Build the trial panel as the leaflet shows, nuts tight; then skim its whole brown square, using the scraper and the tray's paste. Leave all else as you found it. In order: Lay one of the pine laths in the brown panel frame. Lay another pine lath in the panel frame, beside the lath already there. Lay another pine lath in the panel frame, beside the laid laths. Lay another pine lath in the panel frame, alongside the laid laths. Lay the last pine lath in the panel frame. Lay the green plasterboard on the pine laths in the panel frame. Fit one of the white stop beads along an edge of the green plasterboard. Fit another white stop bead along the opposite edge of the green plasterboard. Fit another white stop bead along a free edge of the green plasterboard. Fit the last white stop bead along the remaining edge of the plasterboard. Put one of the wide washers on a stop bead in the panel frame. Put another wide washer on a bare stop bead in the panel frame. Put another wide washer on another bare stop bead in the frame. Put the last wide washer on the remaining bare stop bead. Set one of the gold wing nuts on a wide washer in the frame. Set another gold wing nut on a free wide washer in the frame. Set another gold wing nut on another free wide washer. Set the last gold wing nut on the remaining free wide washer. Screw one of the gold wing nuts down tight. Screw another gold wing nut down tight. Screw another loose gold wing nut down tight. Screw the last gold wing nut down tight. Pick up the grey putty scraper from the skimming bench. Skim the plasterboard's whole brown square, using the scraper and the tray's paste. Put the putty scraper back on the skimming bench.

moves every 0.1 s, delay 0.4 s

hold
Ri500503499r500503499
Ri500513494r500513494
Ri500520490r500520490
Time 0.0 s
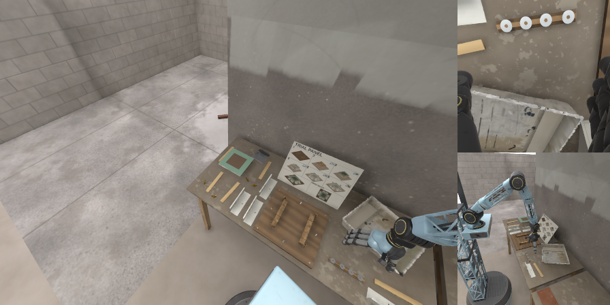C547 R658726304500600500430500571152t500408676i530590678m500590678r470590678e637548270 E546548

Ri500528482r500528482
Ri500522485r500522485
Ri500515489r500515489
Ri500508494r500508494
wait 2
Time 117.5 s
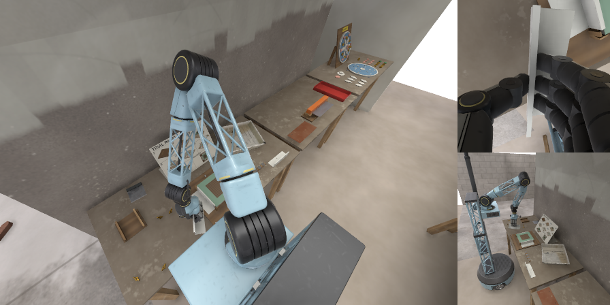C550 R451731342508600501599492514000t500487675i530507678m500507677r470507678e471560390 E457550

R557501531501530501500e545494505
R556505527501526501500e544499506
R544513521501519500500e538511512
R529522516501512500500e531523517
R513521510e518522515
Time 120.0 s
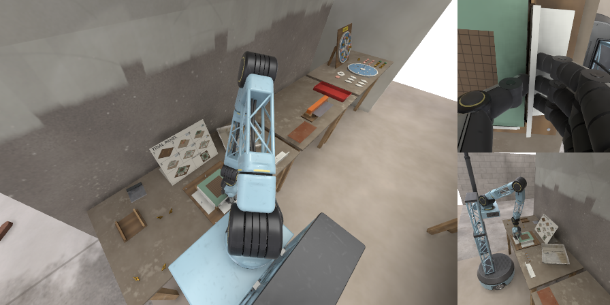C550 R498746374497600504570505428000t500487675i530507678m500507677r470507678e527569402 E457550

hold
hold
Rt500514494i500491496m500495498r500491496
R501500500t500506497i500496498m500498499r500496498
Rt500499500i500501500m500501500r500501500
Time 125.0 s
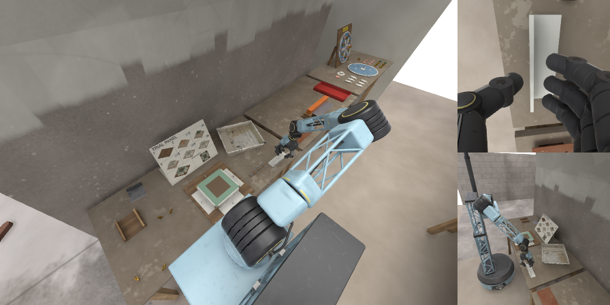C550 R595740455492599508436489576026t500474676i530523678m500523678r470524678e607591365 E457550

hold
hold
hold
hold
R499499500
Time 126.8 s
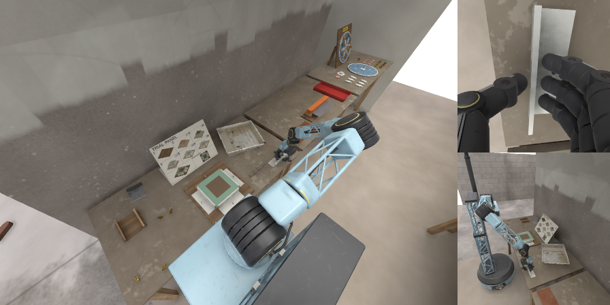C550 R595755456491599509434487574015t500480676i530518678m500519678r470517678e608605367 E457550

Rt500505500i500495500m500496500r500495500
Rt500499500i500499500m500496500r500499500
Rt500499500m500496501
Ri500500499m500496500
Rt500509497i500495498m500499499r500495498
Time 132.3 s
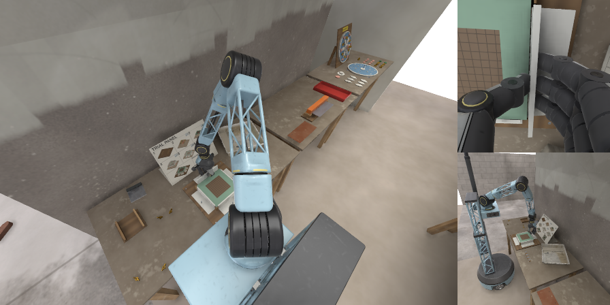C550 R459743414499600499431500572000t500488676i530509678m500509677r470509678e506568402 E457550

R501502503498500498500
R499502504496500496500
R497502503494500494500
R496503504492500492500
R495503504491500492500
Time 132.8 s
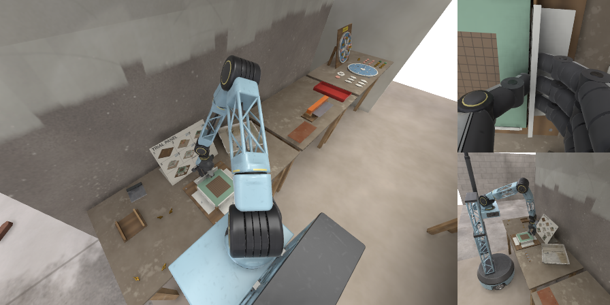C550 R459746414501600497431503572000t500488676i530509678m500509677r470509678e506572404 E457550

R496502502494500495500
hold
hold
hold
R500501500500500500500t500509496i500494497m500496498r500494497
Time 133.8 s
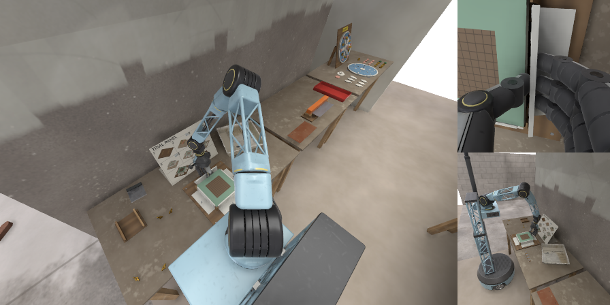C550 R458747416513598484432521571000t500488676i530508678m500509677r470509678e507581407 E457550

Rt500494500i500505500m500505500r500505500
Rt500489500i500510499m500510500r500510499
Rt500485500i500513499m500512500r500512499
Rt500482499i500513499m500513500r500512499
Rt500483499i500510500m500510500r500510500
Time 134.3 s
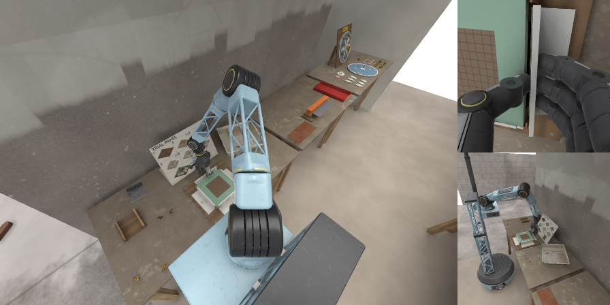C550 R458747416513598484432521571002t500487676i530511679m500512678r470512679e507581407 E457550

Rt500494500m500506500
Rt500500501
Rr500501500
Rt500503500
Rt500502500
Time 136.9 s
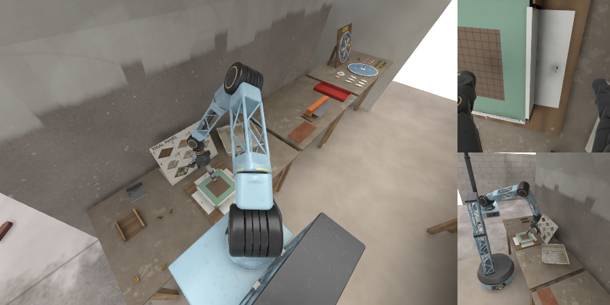C550 R458743416513598484432521571152t500409677i530620661m500590679r470617663e509579407 E457550

R553492506503500503500t500511500m500490500e540483491
R560497507503500503500t500509500m500489500e546486490
R561499506504501503500t500507499m500489499e544487489
R560500506504501504500t500506500m500489500
R560500506505500504500t500506500m500489500
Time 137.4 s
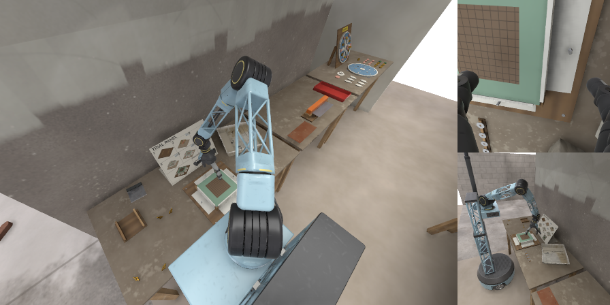C550 R470738417512598486432519571140t500417676i530623658m500580679r470624657e515573404 E457550

R561500506505500504500t500507500m500489500
R560499506505500504500t500508500m500489500e542491483
R560500506505500504500t500508500m500488500e546496482
R560503506505500503500t500508499m500488500e545499482
R556512506504500503500t500509500m500488496e539508487
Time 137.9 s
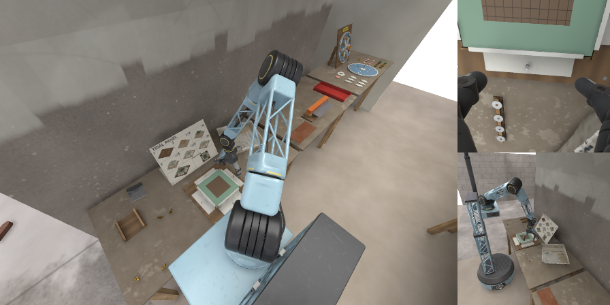C550 R501738420505600494431508572113t500427676i530623658m500564678r470624657e538566398 E457550

R549522505503501503500t500509499m500488490e533516493
R532530503503501502500t500510500m500489486e516523504
R515533502t500510500m500490486
R502525500t500510500m500490491
R499513501t500510495m500490495
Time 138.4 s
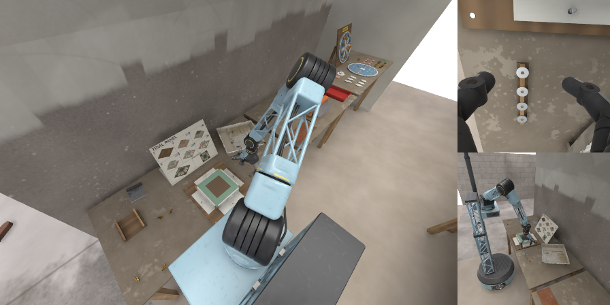C550 R531741424498600501431498572084t500438676i530623658m500546676r470624657e561565390 E457550

R500504500t500511490m500491499
Rt500511485
Rt500511486m500496500
Rt500510490
Rt500508495
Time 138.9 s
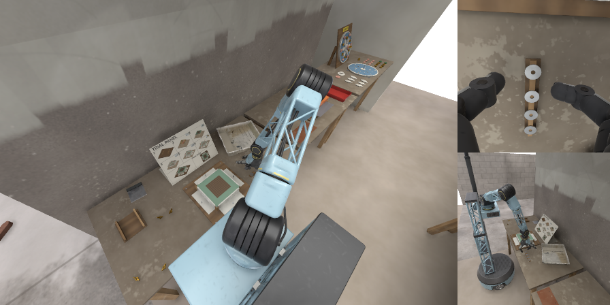C550 R537753424497600503432495573050t500454672i530623658m500528660r470624657e563575393 E457550

Rt500506499
Rt500505501
Rt500499501
Rt500504501
Rt500503500
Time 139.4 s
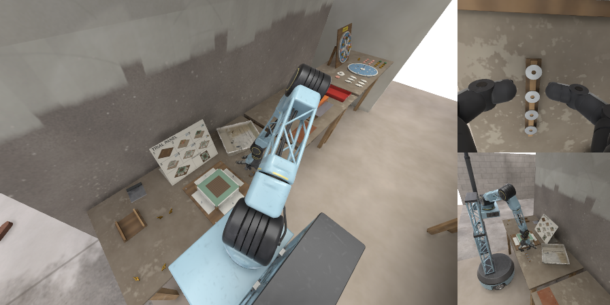C550 R537753424497600504432495573032t500469657i530623658m500524660r470624657e563574393 E457550

hold
hold
R499509499
R498519498
R497522498500499501500
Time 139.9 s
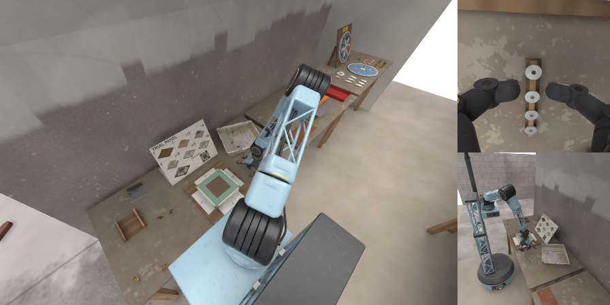C550 R537753424497600504432495573028t500473658i530623658m500524660r470624657e563574393 E457550

R498518500e491513509
R501509500e493507506
Re495502503
R500500500e498499501
Re499500500
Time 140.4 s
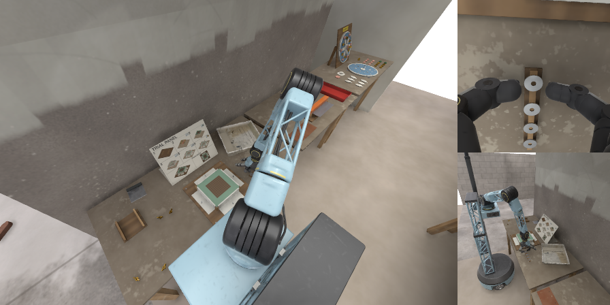C550 R536761424496600503431495572027t500473658i530623658m500524660r470624657e559580397 E457550

Re500500500
Re500500500
R500500500t500501500m500498500
Rt500504500m500495500
Rt500508500m500495500
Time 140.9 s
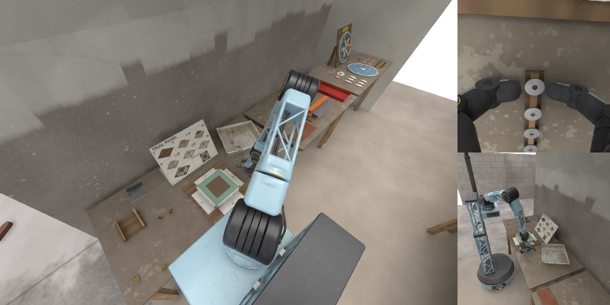C550 R536762424496600504431495572027t500473658i530623658m500524660r470624657e558581398 E457550

Rt500505500m500495500
Rt500504500m500495500
Rt500503500m500496500
Rt500499499i500500499m500497498r500500501
Rt500500498i500497503m500496497r500497503
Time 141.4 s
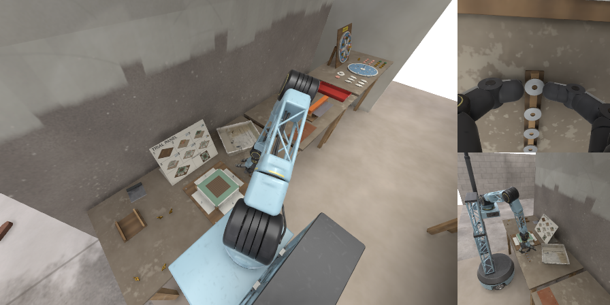C550 R536762424496600504431495572018t500479658i530623658m500519660r470624657e558581398 E457550

Ri500495504r500494505
Rt500503499i500495504m500496499r500493506
R500499500i500495504r500492506
Ri500494504r500492506
Rr500492506
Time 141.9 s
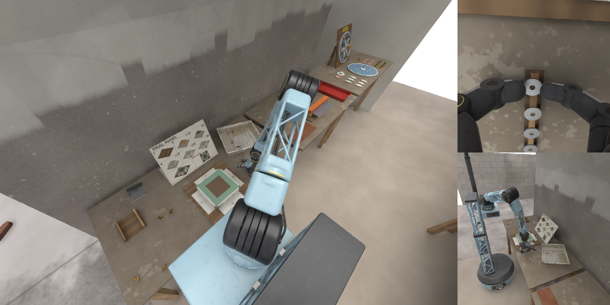C550 R536762424496600504431495572016t500478658i530620661m500517660r470623658e558581398 E457550

Ri500496502m500496498r500492505
Ri500495503r500493505
Ri500494504
hold
R499499500
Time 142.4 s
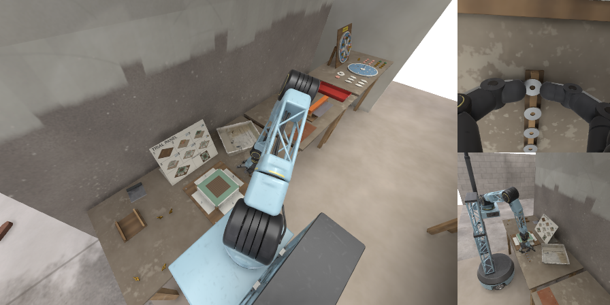C550 R536762424496600504431495572015t500479658i530612667m500517660r470612667e558581398 E457550

R499498500
R499495500
R497487499
R492479498500501500500
R477476497500503500500
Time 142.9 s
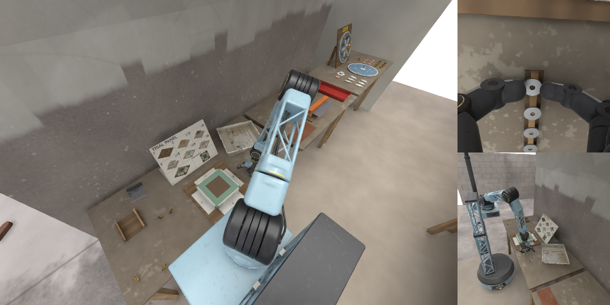C550 R536762424496600504431495572015t500479658i530606671m500517660r470606671e558581398 E457550

R460479495500506500500e458477505
R451485494500509500500e457483507
R450489494500511500500e464490506
R457495494500510500500e469497506
R462504495500507500500e474505508
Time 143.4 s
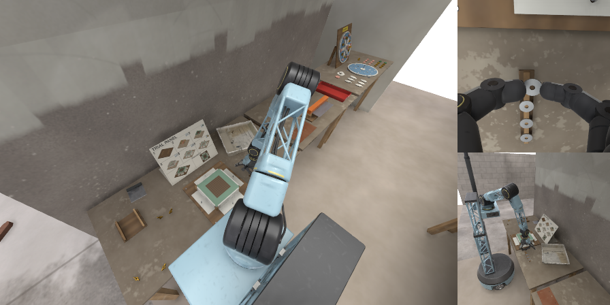C550 R527752423496600504435494575015t500479658i530606671m500517660r470606671e549571398 E457550

R473508497500504500500
R488508498
R500505499
hold
hold
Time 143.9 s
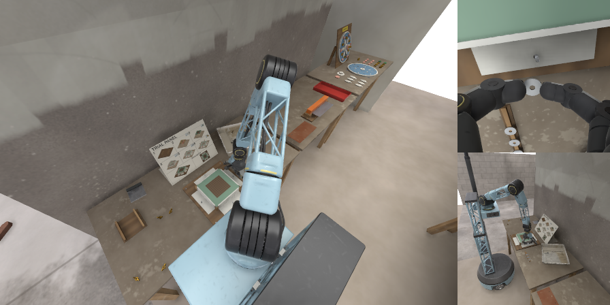C550 R507751420497600505446495584015t500479658i530606671m500517660r470606671e535570401 E457550

hold
R499501500
R493504497
R488507494
R490507495
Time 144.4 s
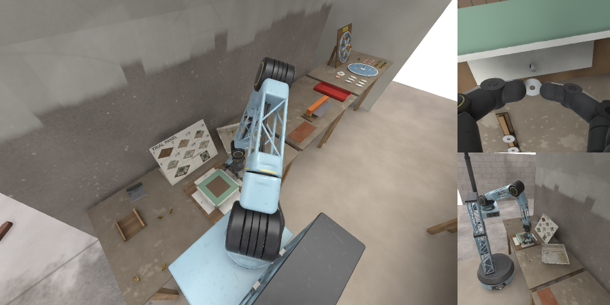C550 R506752420497600505446494584015t500479658i530606671m500517660r470606671e535572402 E457550

R496505498
hold
R500501500
hold
hold
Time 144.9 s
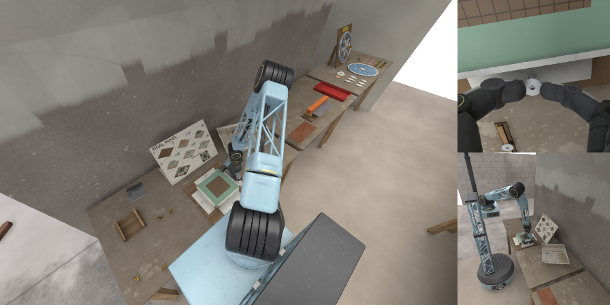C550 R502755418497600505446494584015t500479658i530606671m500517660r470606671e535575403 E457550

R500501500499501500500
R500502500
R500503500
R501504499
R501506500
R500507500
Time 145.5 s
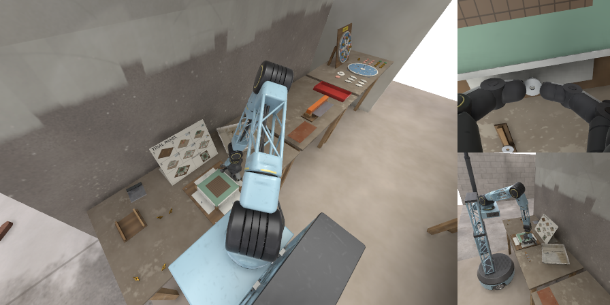C550 R502756419497600504447495585015t500479658i530606671m500517660r470606671e535575403 E457550

R499507500
R500505500
R500503500
R500501500
hold
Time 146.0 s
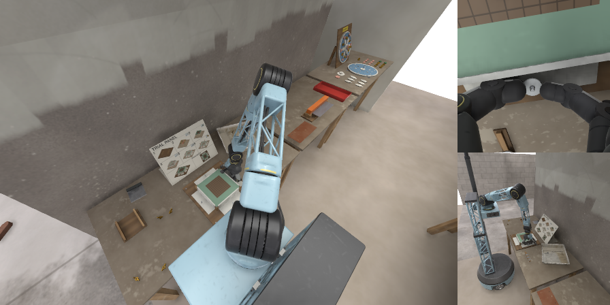C550 R503759418497600504447495585015t500479658i530606671m500517660r470606671e535578404 E457550

hold
R500499500t500501499m500498499
Rt500501500m500499500
R500499500t500499500m500501500
hold
Rt500498500m500502500
Rt500498500m500502500
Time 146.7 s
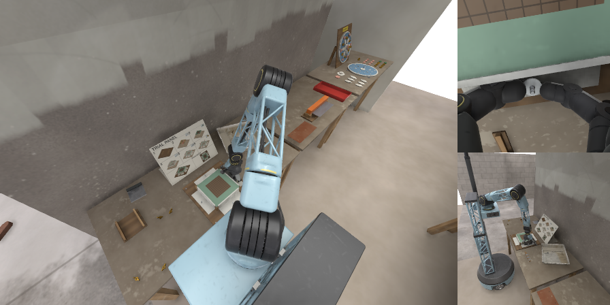C550 R502760418497600504447495585015t500479658i530606671m500517660r470606671e536579405 E457550

Rt500495500i500507495m500506500r500507495
Rt500497500i500513491m500505500r500512491
Ri500515489r500514490
Ri500512491r500512491
R504495501t500499500i500507494r500508494
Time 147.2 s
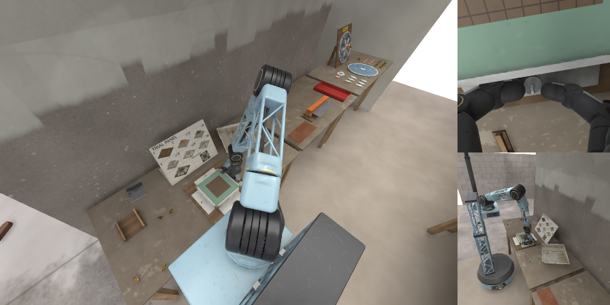C550 R503759419497600504447495585019t500477658i530606671m500519660r470606671e535579405 E457550

R513486503i500504496r500504496
R523482507500498500500
R532486510500496500500i500502499
R537491512500495500500r500505496
R540494512500495500500r500505496
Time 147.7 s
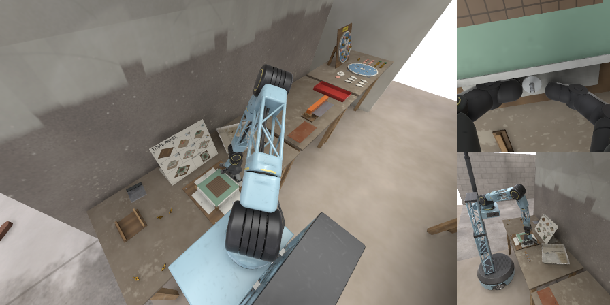C550 R504758419497600504447495585026t500474658i530622659m500524661r470623658e535576403 E457550

R542494512500494500500e548501487
R543495512500493500500r500503497e546502486
R545495514500492500500r500501499e544503484
R546497514500493499500e539505485
R540501512500495500500e533508488
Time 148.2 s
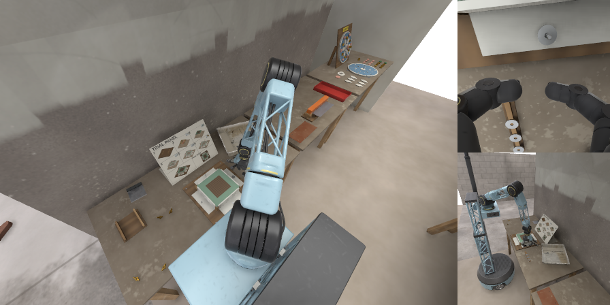C550 R519752424497600504442495581026t500474658i530625657m500524661r470622659e543571399 E457550

R528505508500497500500
R513507505
R503506502
hold
hold
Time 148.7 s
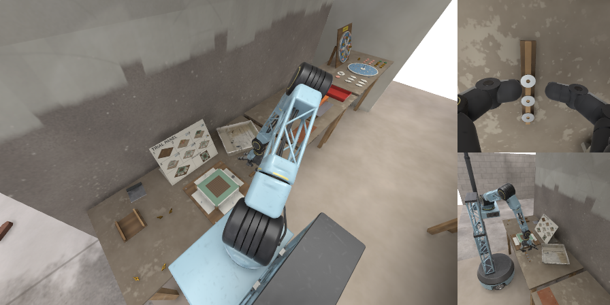C550 R543751431496600503432495574027t500474658i530625657m500524661r470625657e567575391 E457550

hold
R499510499
R498519499
R497522500
R499517501
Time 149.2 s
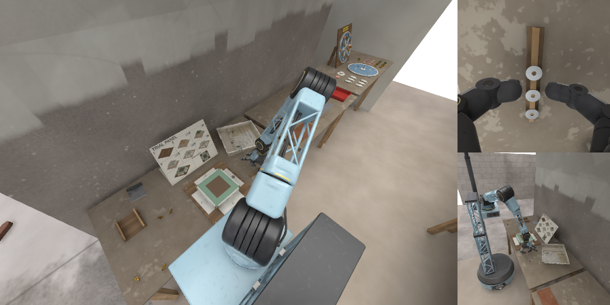C550 R545753432497600503432495573027t500474658i530625657m500524661r470625657e567576392 E457550

R500510499
hold
hold
hold
Rt500502500m500498500
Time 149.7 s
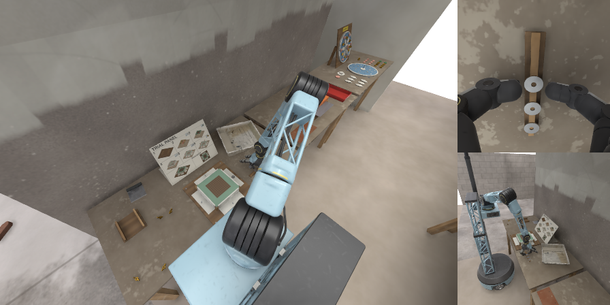C550 R545762432497600503432495573027t500474658i530625657m500524661r470625657e564583396 E457550

Rt500505500m500494500
hold
Rt500504500m500494500
Rt500503500m500495500
Rt500499500m500498499
Rt500501498i500498502m500496497r500497503
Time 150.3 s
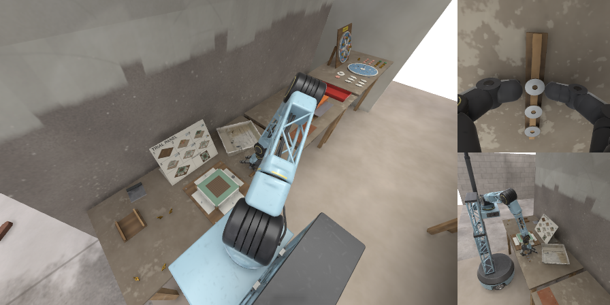C550 R545762432497600504432495573024t500475658i530625657m500522661r470625657e564583396 E457550

Ri500494505m500496497r500493506
Rt500503498i500493506m500496498r500493506
Rt500503499i500493506r500493506
Ri500493506r500494505
hold
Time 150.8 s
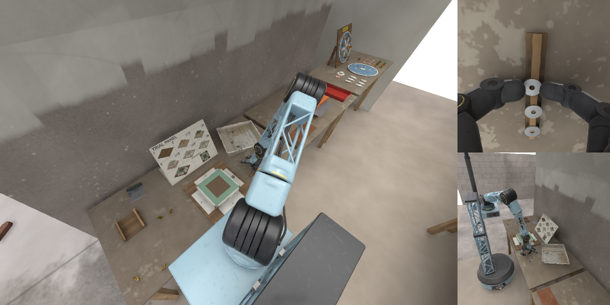C550 R545762432497600504432495573016t500478658i530624657m500517660r470624657e564583396 E457550

Ri500497502
hold
hold
R500497500i500497502m500496499
R500494500
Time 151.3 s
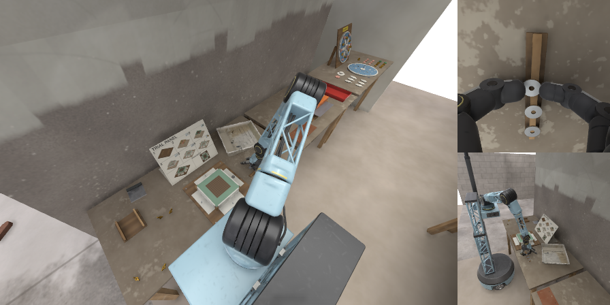C550 R545762432497600504432495573015t500478658i530614666m500516660r470615665e564583396 E457550

R500485500
R499476499500499500500
R494465492500494500500i500498501e509471483
R487460482500487500500e505465481
R478467470500478500500
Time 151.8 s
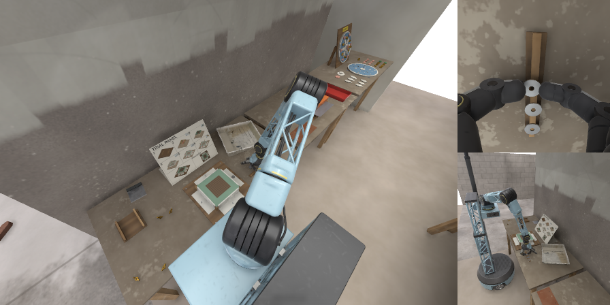C550 R545760431497600503432495573014t500478658i530611668m500516660r470614666e564582396 E457550

R470480460500470500500i500497501
R468492458499466500500
R470498460499465500500e465488508
R475501466499469500500e465493509
R479501472499475500500e482497505
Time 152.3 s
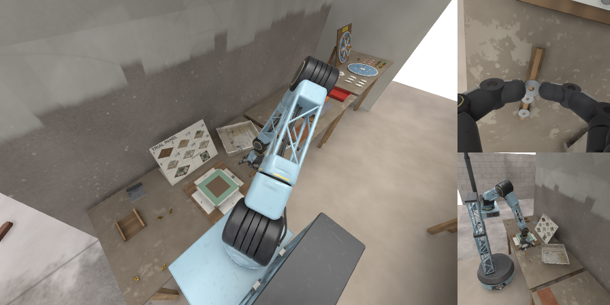C550 R538744423496600503417495555014t500478658i530609669m500516660r470614666e564567389 E457550

R483501476499479500500e510504498
R485501476500479500500e525508496
R480501470500472500500e516508498
R471500464500465500500e502507503
R466501458499462500500e492507507
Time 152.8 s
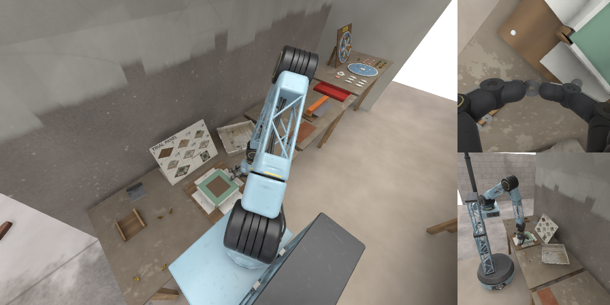C550 R525742405495600500400495504014t500478658i530606670m500516660r470614666e548559392 E457550

R467501455499462500500e486509511
R467504453499465500500e485516514
R467508455500470500500e485523518
R474518466500480500500
R485525480499489501500
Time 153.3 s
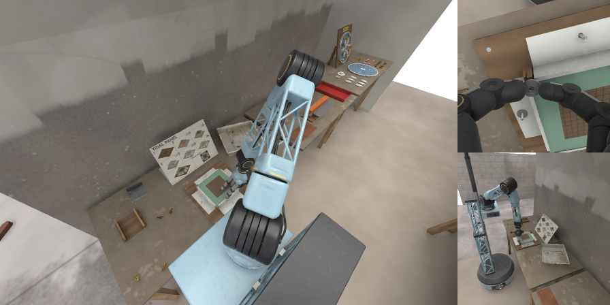C550 R512742387496600497414495448014t500478658i530606670m500516660r470614666e553563392 E457550

R494522492499496501500
R499512498500499500500
R500504499
hold
R500500500
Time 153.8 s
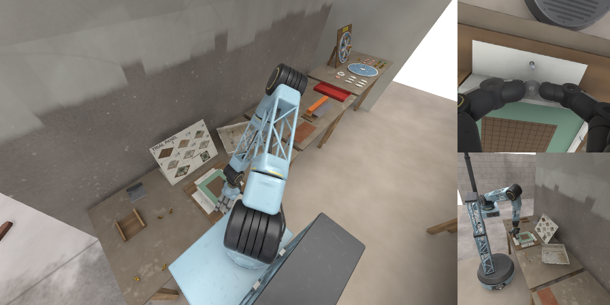C550 R499752369497600495442494419014t500478658i530606670m500516660r470614666e547580402 E457550

hold
R501500499
R505504497
R509507494
R507507495500500501500
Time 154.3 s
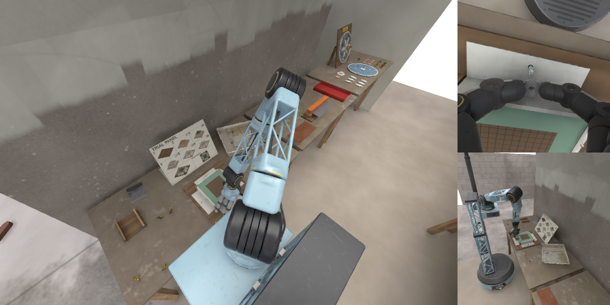C550 R499753369497600496441495419014t500478658i530606670m500516660r470614666e547582402 E457550

R503505497
hold
R500501500
hold
hold
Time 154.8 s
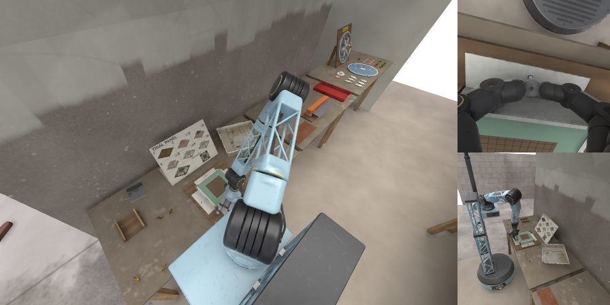C550 R501755368496600496442494419014t500478658i530606670m500516660r470614666e551585402 E457550

R500501500500500499500
R500502500
R500503500
R501504500
R501506500
R500507500
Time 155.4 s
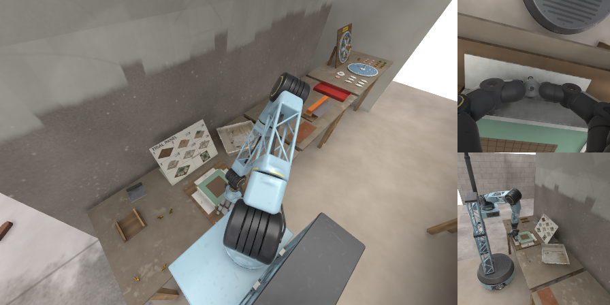C550 R502756368497600496441495419014t500478658i530606670m500516660r470614666e552586402 E457550

R499507500
R500505500
R500503500
hold
hold
